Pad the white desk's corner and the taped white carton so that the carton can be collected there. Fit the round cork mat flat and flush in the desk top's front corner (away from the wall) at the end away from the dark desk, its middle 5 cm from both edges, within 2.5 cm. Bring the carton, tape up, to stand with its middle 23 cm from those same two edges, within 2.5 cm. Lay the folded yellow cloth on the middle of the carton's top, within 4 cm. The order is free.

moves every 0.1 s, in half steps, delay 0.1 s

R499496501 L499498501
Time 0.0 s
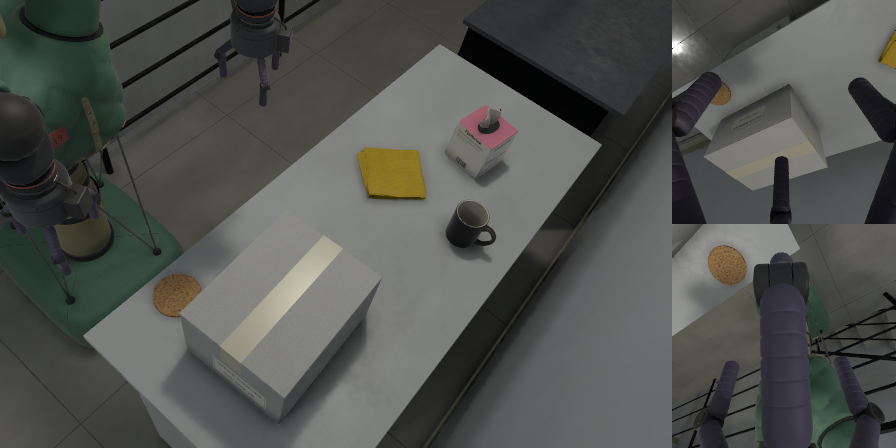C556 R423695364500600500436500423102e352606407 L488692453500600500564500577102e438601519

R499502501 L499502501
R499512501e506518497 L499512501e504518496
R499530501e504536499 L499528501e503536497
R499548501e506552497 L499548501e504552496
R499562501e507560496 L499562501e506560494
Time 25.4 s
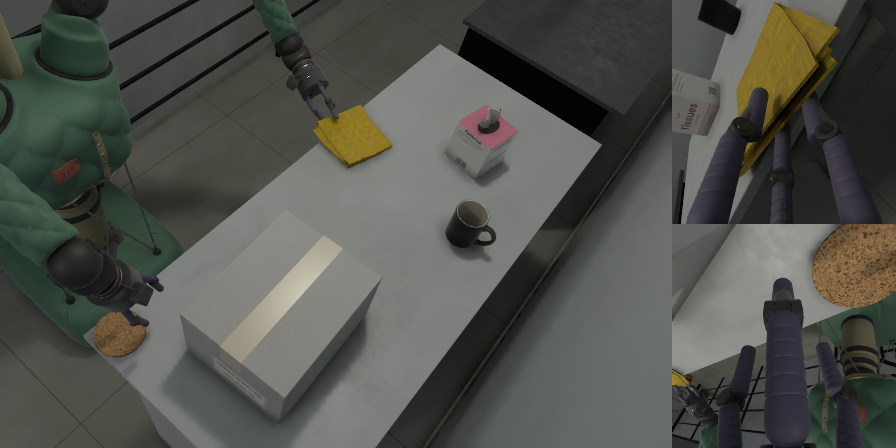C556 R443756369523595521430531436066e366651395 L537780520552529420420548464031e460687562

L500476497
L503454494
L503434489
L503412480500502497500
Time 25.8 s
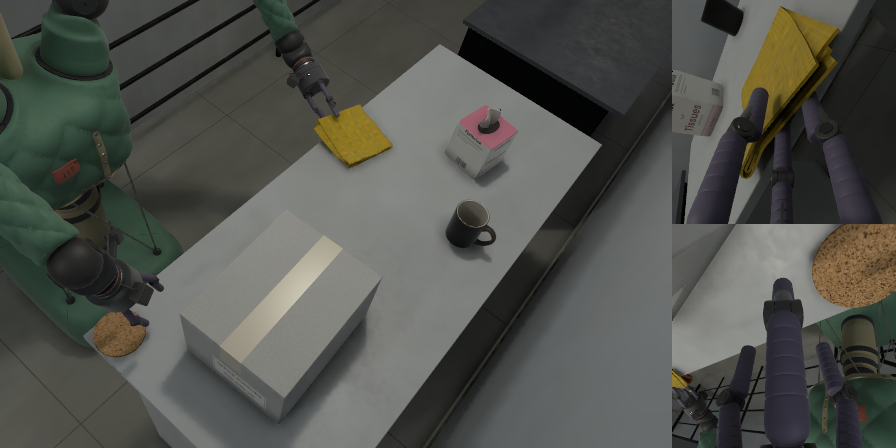C556 R443756369523595521430531436066e366651395 L537775519552529420419548465031e459682562

L500396469501504499500
L494386455500508500500
L488380441500512500500
L483380425500514500500
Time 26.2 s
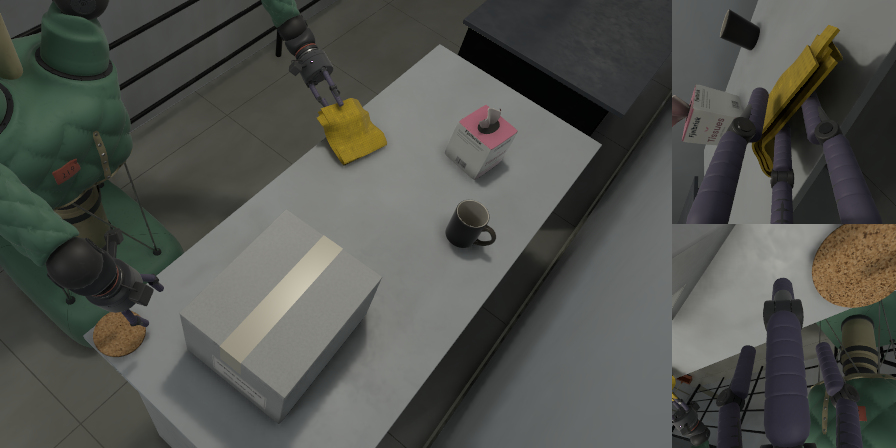C556 R443756369523595521430531436066e366651395 L537759513550530419419548467031e455670558

L479378415500516500500
L476378410500518500500
L473380407503520500500
L473380407503520500500
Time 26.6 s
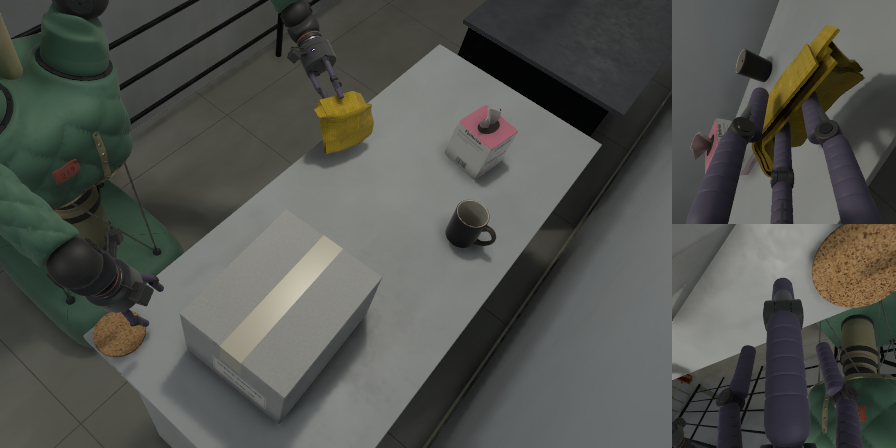C556 R443756369523595521430531436066e366651395 L534741499543530415416548475031e449657553

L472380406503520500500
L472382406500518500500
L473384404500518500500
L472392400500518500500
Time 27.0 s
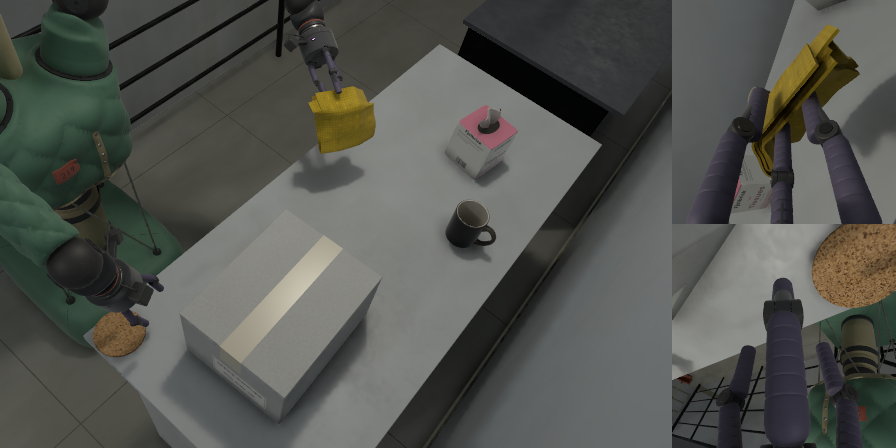C556 R443756369523595521430531436066e366651395 L530723485534532411414548484031e443646548

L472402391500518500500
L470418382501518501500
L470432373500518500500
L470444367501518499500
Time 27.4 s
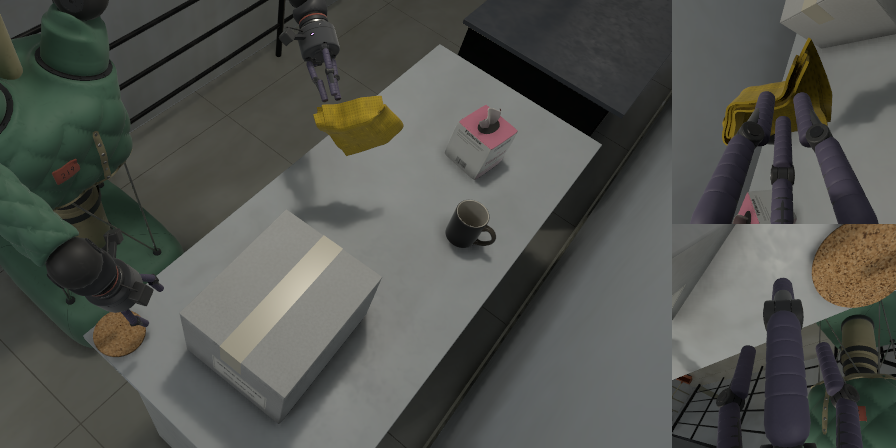C556 R443756369523595521430531436066e366651395 L526709467525533409412547493002e440641543

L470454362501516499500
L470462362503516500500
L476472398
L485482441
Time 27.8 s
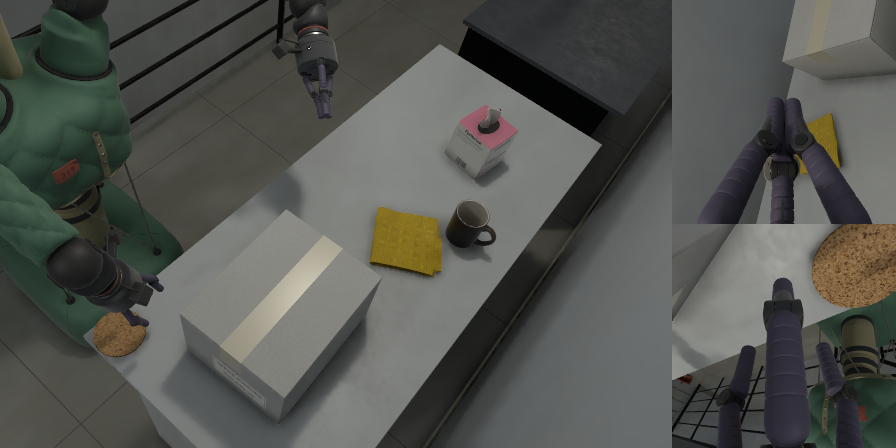C556 R443756368523595521430531436066e366651395 L522703446517534408412547501002e442640536

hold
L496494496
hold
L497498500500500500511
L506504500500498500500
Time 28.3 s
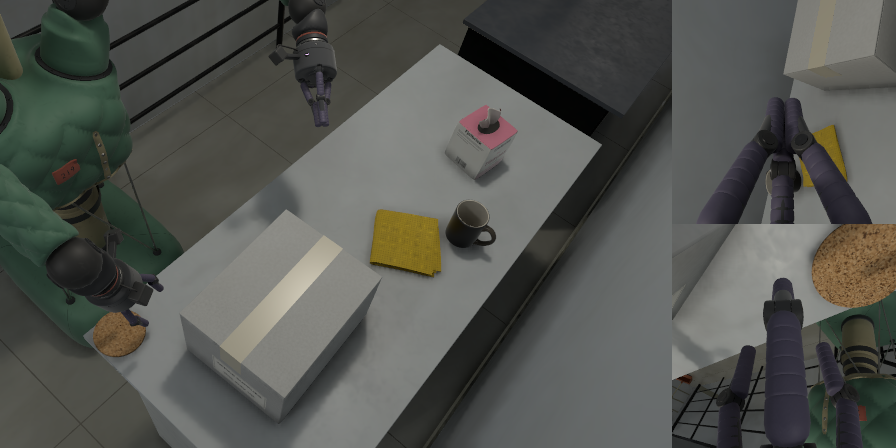C556 R443756368523595521430531436066e366651395 L521703443516534407412547502002e442640535

L516512498501496501524
L537530494504490501500
L558550489506484503522
L579570485507478504500
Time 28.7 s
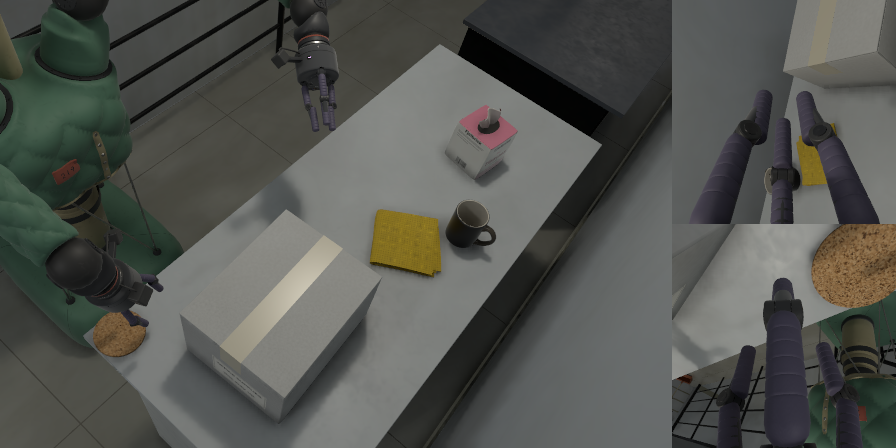C556 R443756368523595521430531436066e366651395 L525706443519535408412547500028e445642533

L592584483507474504519
L602590482507472504500
L604592482510470504519
L606594483510470504500
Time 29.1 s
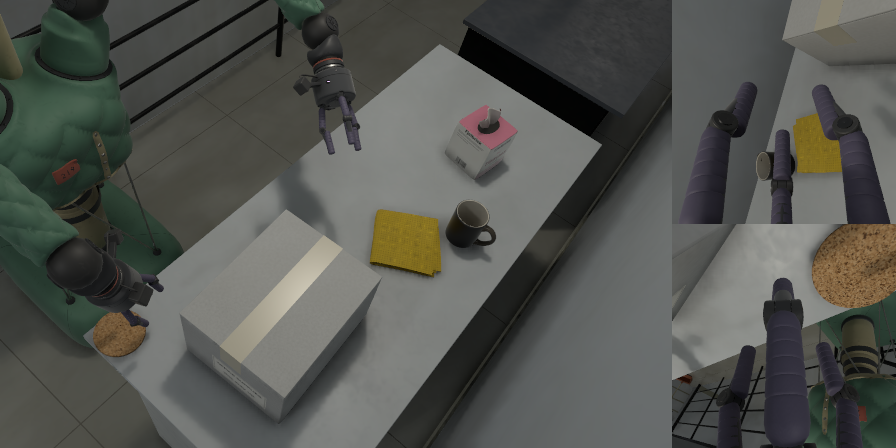C556 R443756368523595521430531436066e366651395 L539719440529539413411545490055e455652527

L607594482510470504518
L607594482510470504500
L607594482510470504507
L604594479510468504500
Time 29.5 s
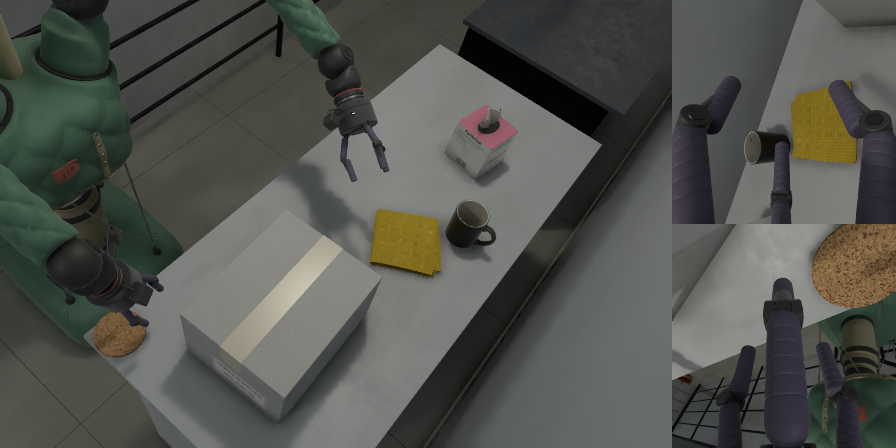C556 R443756368523595521430531436066e365651395 L556734436541545420412543479079e465664520

L603594477509468503500
L600594469507470504500
L596594462507470504500
L587592456507472504500
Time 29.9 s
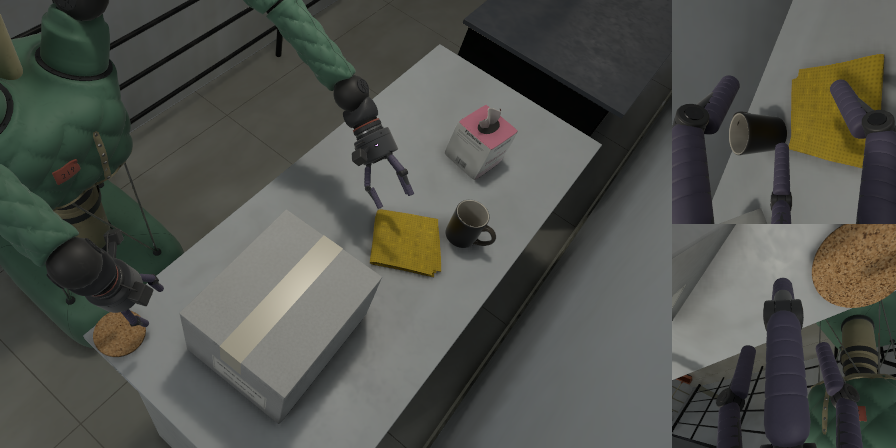C556 R443756368523595521430531436066e365651395 L572749432551550430415542468079e473679510

L577588455509474503500e531628422
L560578461507478501500
L545568471506482500500
L528552483
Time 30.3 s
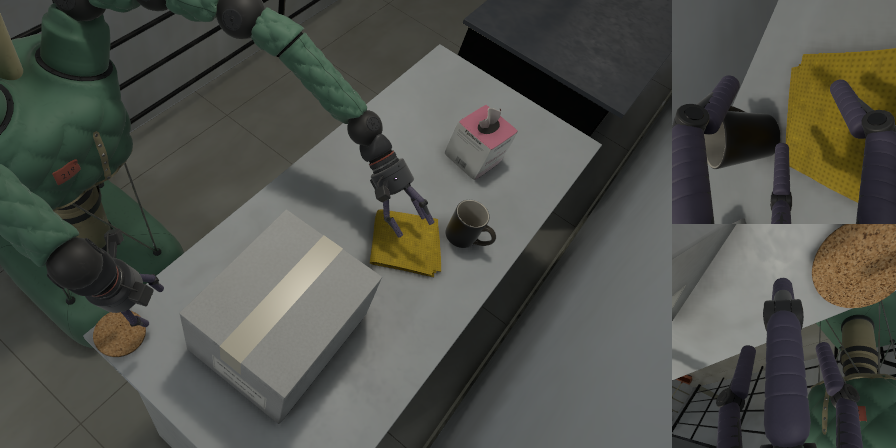C556 R443756368523595521430531436066e365651395 L584764425558554439419541459079e478697499

L514536491
L504520499
hold
L497500503
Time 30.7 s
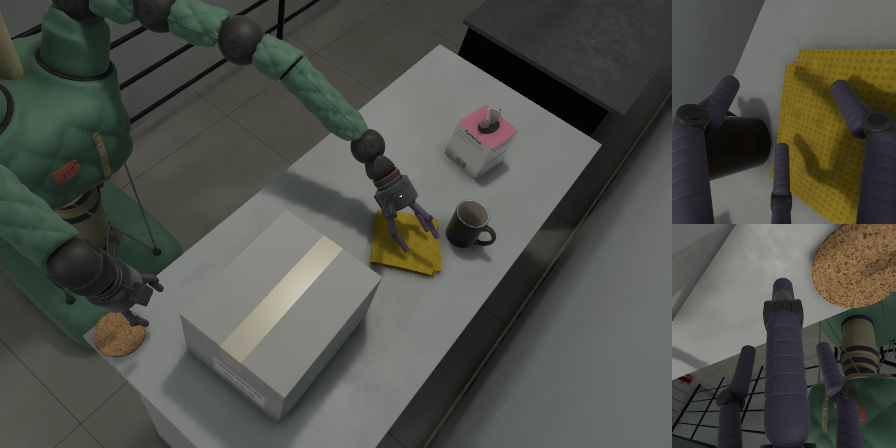C556 R443756368523595521430531436066e365651395 L587770423560555442420542457079e478704497

hold
hold
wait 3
L493496504
L492496506
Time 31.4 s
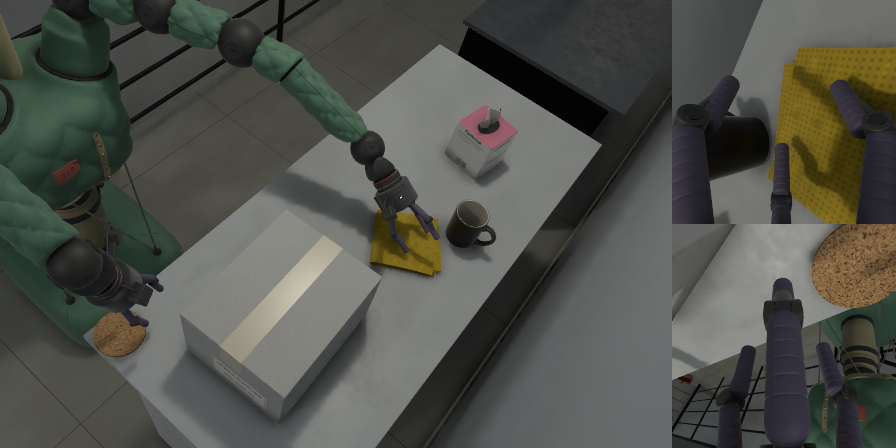C556 R443756368523595521430531436066e365651395 L587770423560555442420542457079e478704497

hold
hold
hold
hold
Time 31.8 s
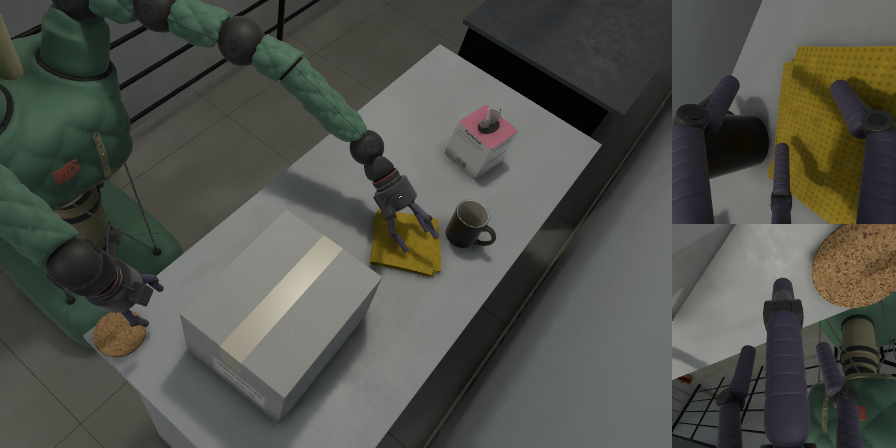C556 R443756368523595521430531436066e365651395 L587771424560555442420542457079e478703497

hold
L494498503
L494502503
L494506503
L494510503
L494512503
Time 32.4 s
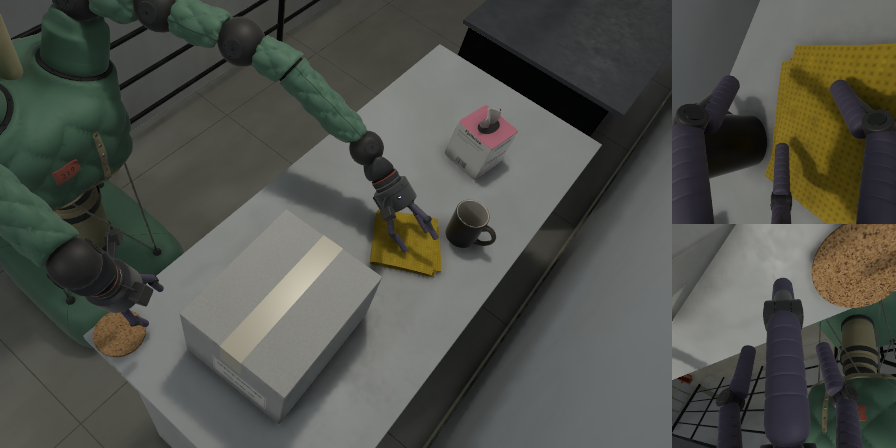C556 R443756368523595521430531436066e365651395 L587772424560554442420542457079e478704497

L494512503
L490516507
L483518512501504501500
L471518522503506503500
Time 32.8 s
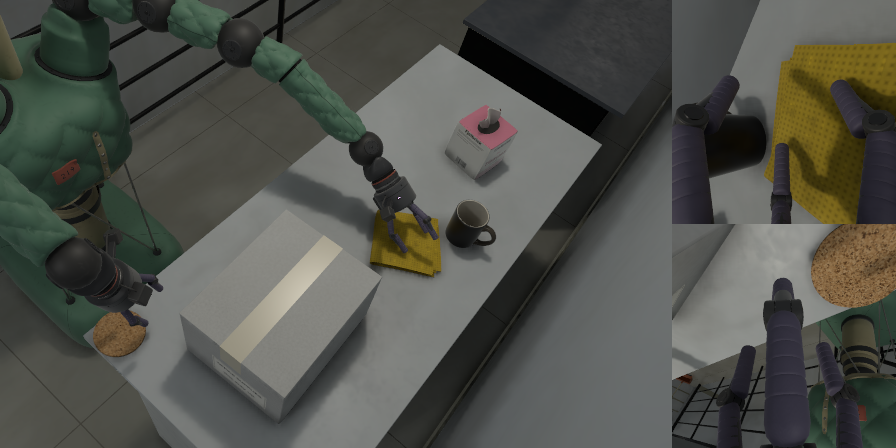C556 R443756368523595521430531436066e365651395 L587772424561554441421542456079e478705497

L458516532503510503500
L448516539504512504500
L441516543504514504500
L440516542506514506500
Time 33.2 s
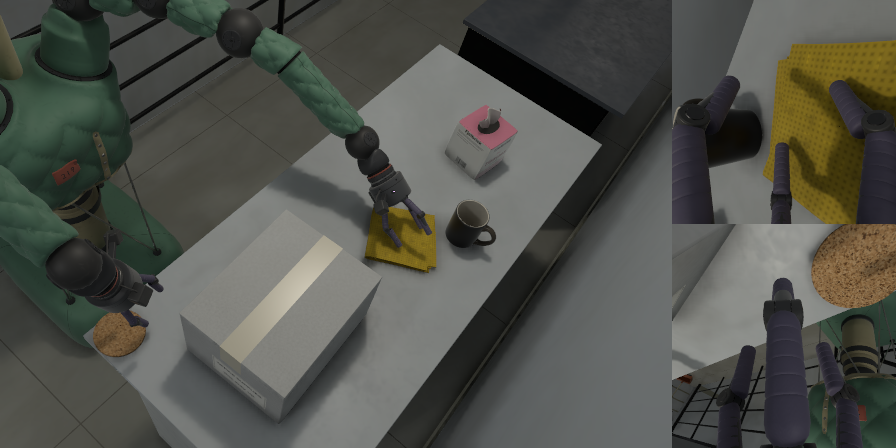C556 R443756368523595521430531436066e365651395 L582772429558554439418543461079e477700502

L440514542506514506500
L444514538506512506500
L451512530503510506500
L462512522503508506500
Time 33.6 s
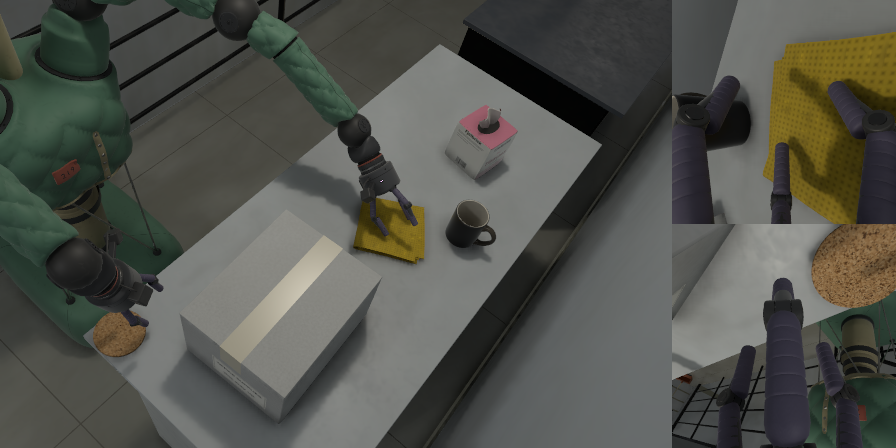C556 R443756369523595521430531436066e366651395 L575772434553556436416542467079e474694508

hold
hold
hold
hold
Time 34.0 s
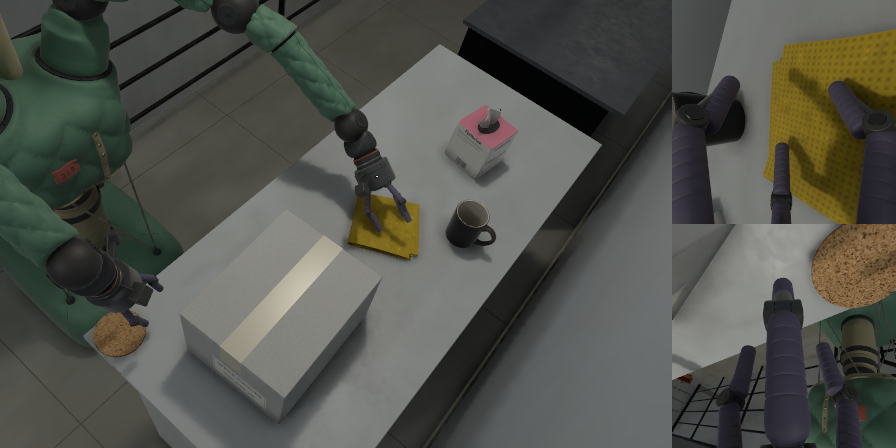C556 R443756368523595521430531436066e366651395 L573772436552556435415542468079e474693509

L487512504
L479512510
L468514519
L452514529503502503500
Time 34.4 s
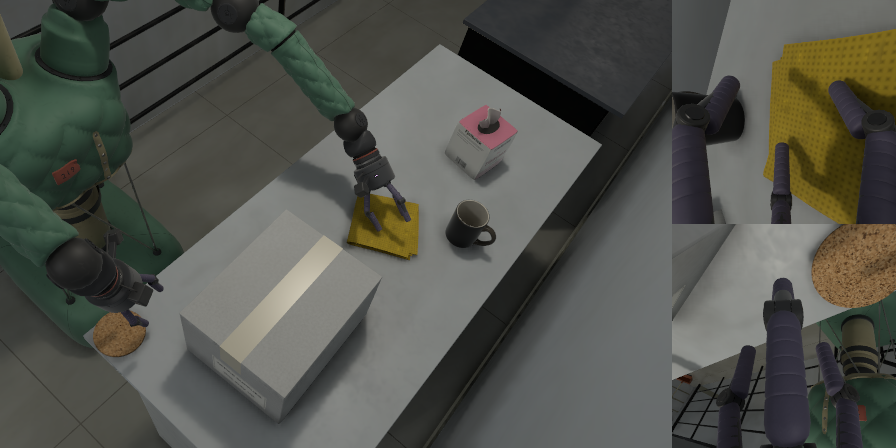C556 R443756368523595521430531436066e365651395 L572772437551556435415542469079e473692510

L441514538
L434514542503504506500
L431512545503504506500
L431512545
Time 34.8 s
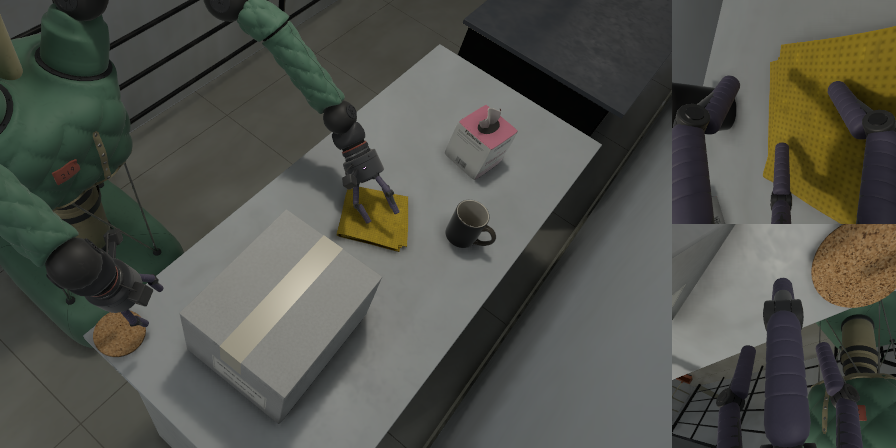C556 R443756368523595521430531436066e366651395 L564772443550557435414542470079e468688515

L431510545503504506500
L430510546
L433510543504504504500
L441510538
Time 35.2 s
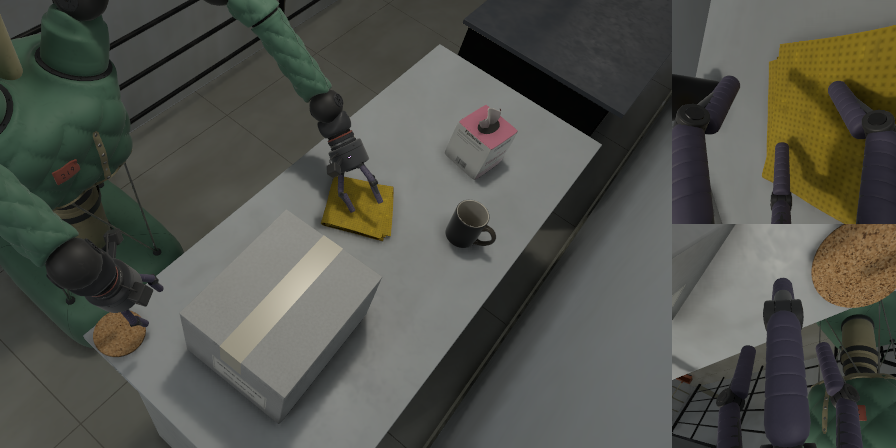C556 R443756368523595521430531436066e366651395 L555772449549558435413541472079e463683520

L452510529504502504500
hold
L479510510
hold
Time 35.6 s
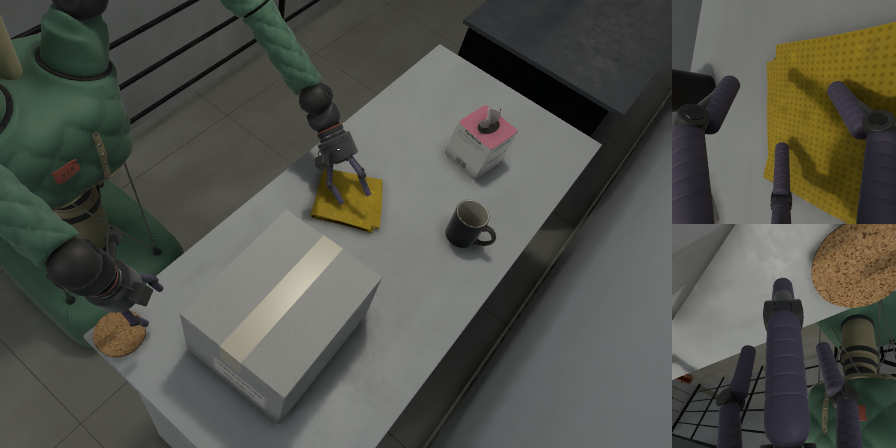C556 R443756368523595521430531436066e366651395 L551772453548559435413541473079e460681522

hold
hold
hold
L490500499
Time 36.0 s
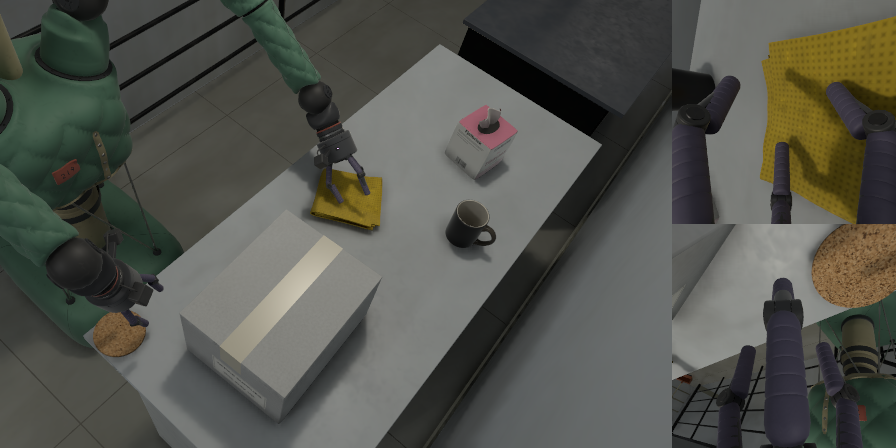C556 R443756368523595521430531436066e366651395 L550772453548559436413541473078e459680523

L490490496500502503500
L490480485501510504500
L494470472501518504500
L498470453503530503500
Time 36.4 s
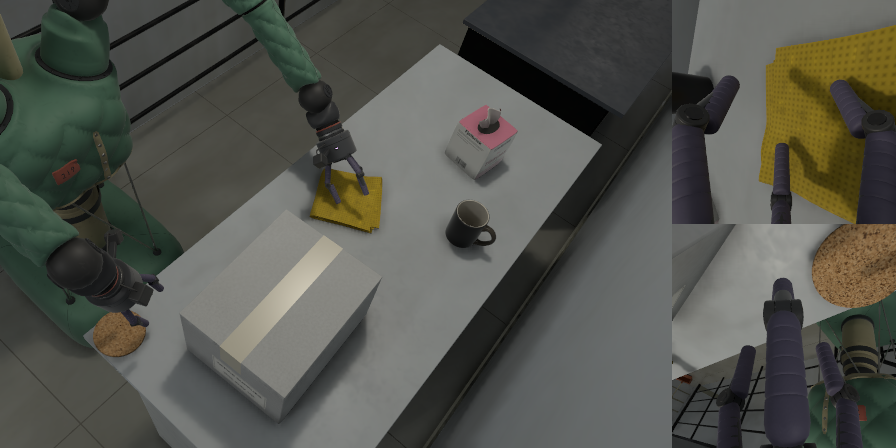C556 R443756368523595521430531436066e366651395 L549770451545561434411540477079e461678522

L498478439506540503500
L496488429507548501500
L496492427509552503500
L495494425509552503500
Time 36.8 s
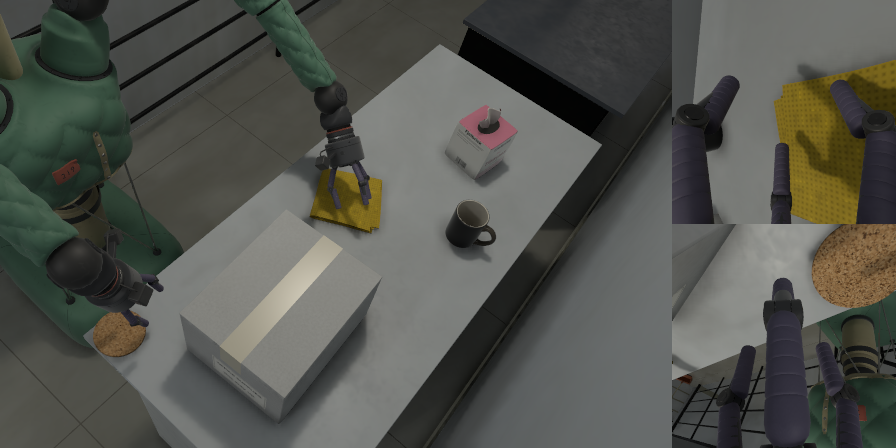C556 R443756368523595521430531436066e365651395 L549768441528563428408539499079e468678518

L496496427509552503500
L496496427507552501500
L496496432507548501500
L496496446507540501500
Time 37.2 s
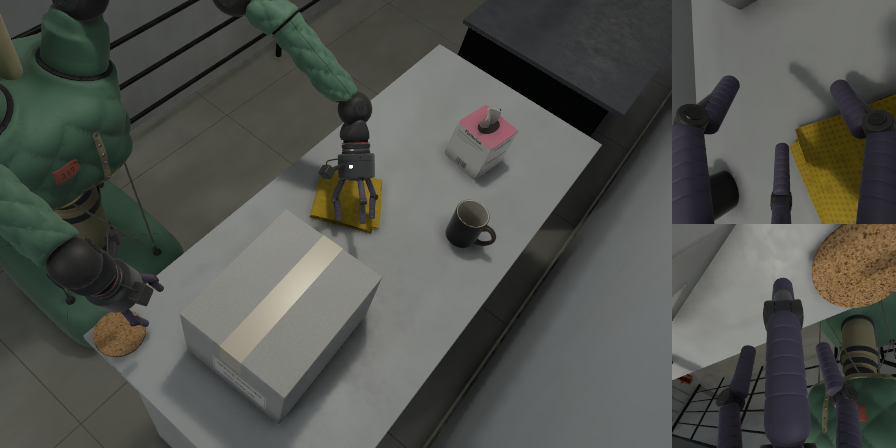C556 R443756368523595521430531436066e365651395 L549767430506567426411538526079e475687509

L495496462504528501500
L495496476503518500500
hold
hold
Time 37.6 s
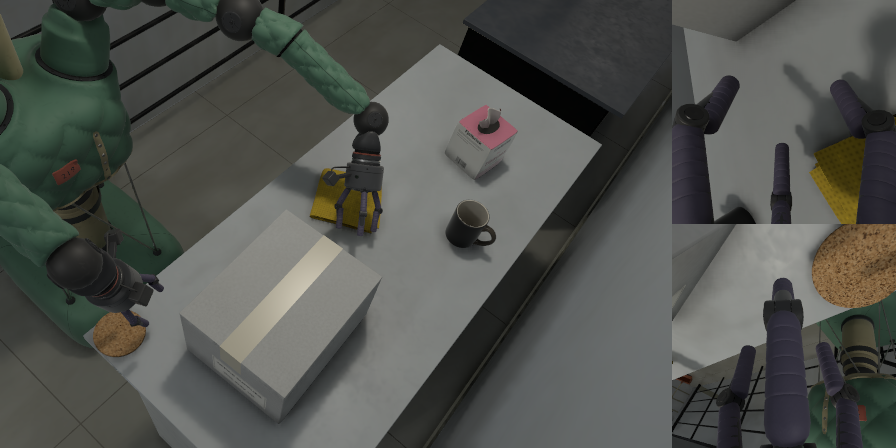C556 R443756368523595521430531436066e365651395 L549767424496568427415536539079e477694504

L497496500
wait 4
L500496500
hold
hold
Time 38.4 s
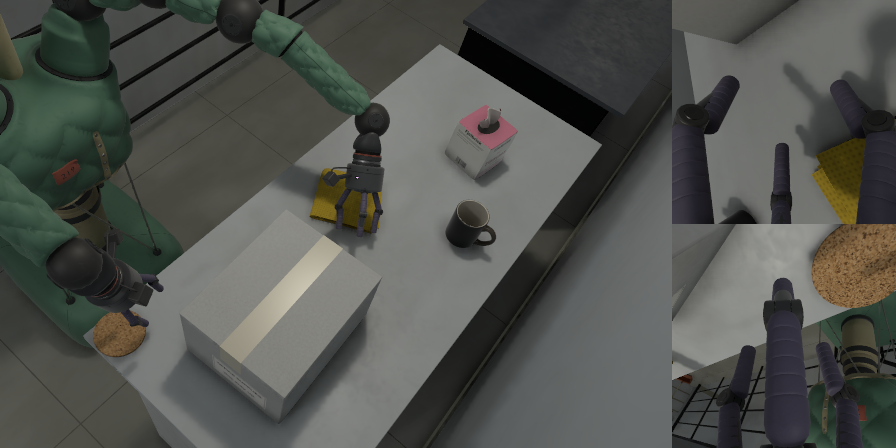C556 R443756368523595521430531436066e365651395 L549767424496568427415537539079e477695504

hold
hold
L497504500
L497514500
L497532500
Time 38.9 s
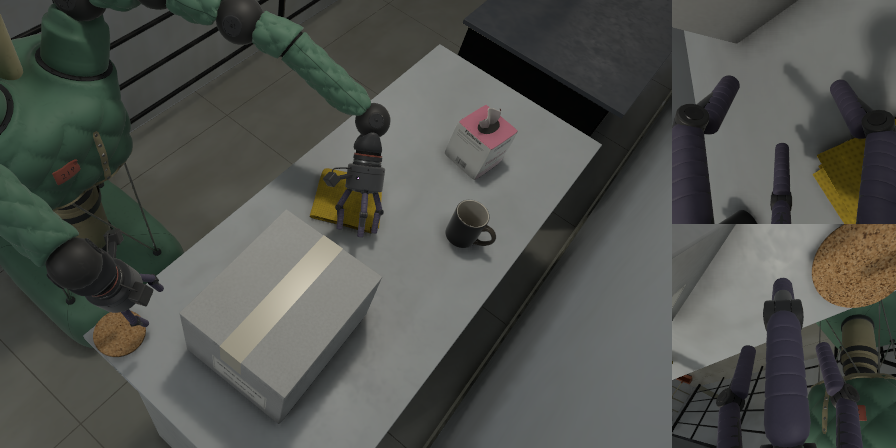C556 R443756368523595521430531436066e365651395 L549768424496568427415537539079e477696503

L497544500
L497546503
L497540509
L503526523500494500500
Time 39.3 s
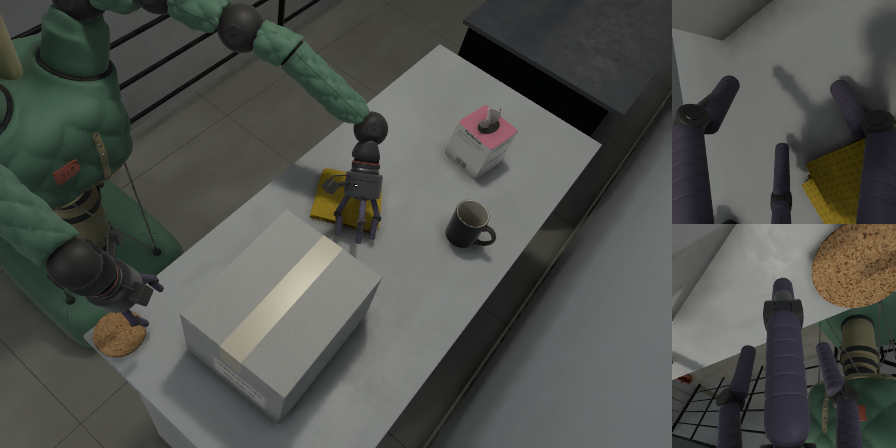C556 R443756368523595521430531436066e365651395 L549775424496568427415537539079e477701503

L509512539499488499500
L522502561497476500500
L532498579497466500500
L538500593497456500500
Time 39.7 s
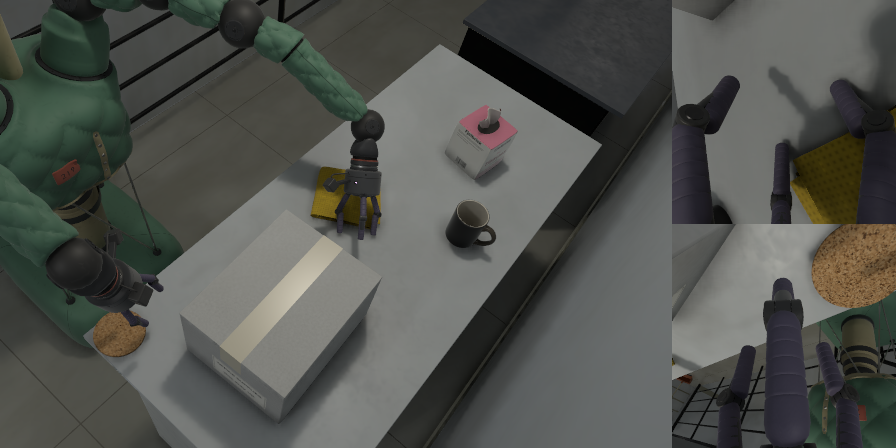C556 R443756368523595521430531436066e365651395 L553777432504567426412537530079e477698508

L538500601497452500500
L534502608496448501500
L526502611494448500500
L516502616494448500500
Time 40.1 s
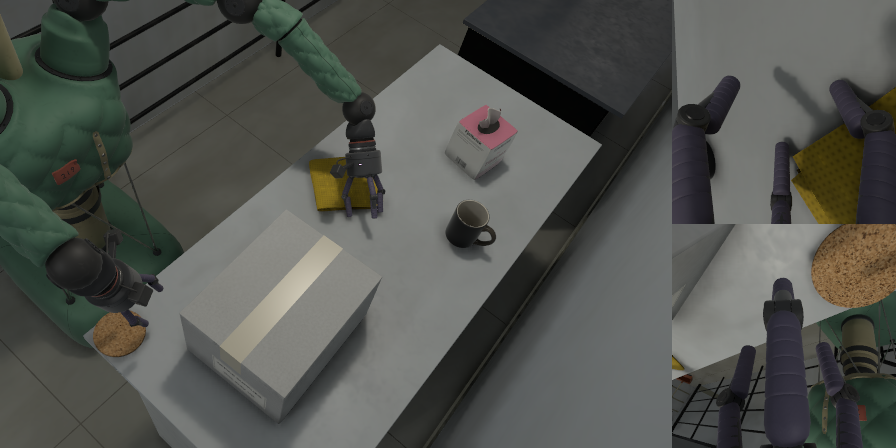C556 R443756368523595521430531436066e365651395 L559776447523565428408539505078e475689518

L506502617494448500500
L494504615496450501500
L483504609496454501500
L474504592497464500500
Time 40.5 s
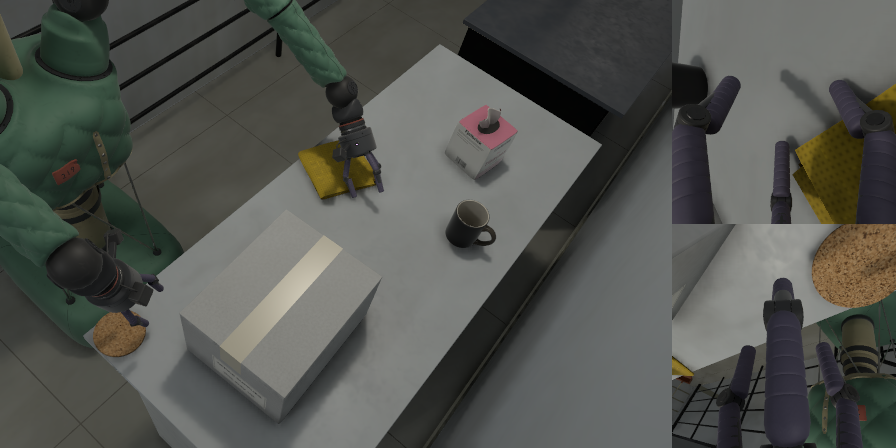C556 R443756369523595521430531436066e366651395 L560776465543563435410539479078e469683527

L468506575497476500500
L470506551
L476504533499494499500e476504513
L485500516e486502506
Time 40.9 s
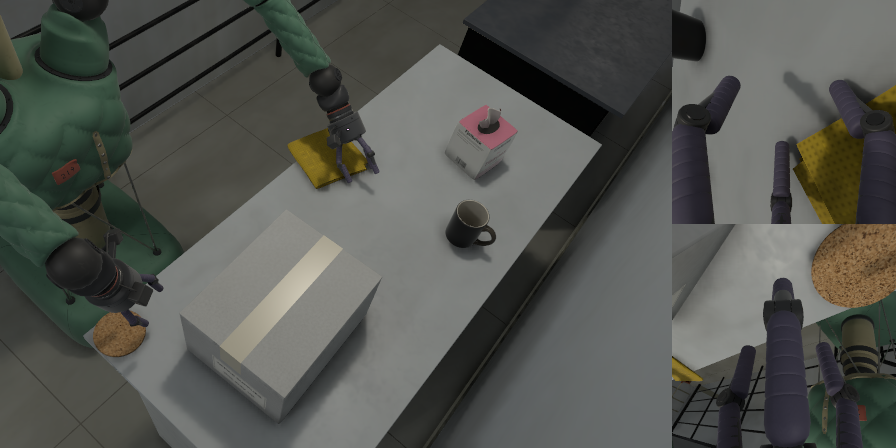C556 R443756368523595521430531436066e366651395 L557776474550562439413540470078e463680532

L489492506e493500502
L492476503e496486501
L490458504497502500503e489478506
L475448520493504496500e473470519
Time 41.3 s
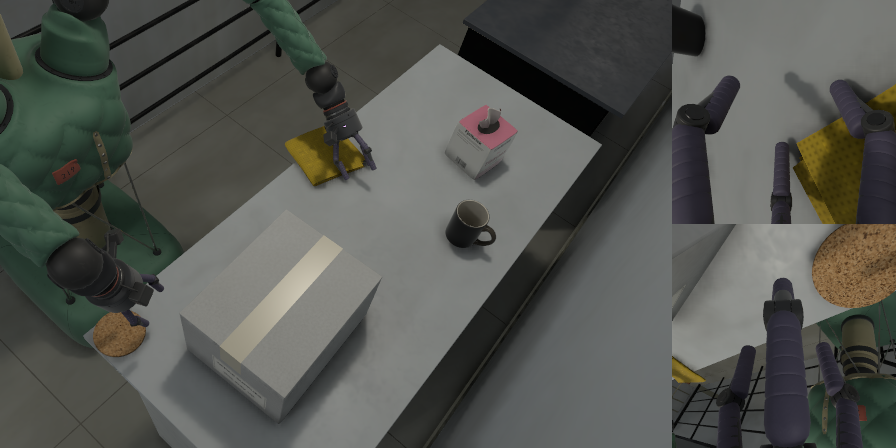C556 R443756369523595521430531436066e366651395 L555774476550561439414540469079e461679533

L452450543489506492504
L425466569483508489500
L409474588480510486500
L398484599477512483500
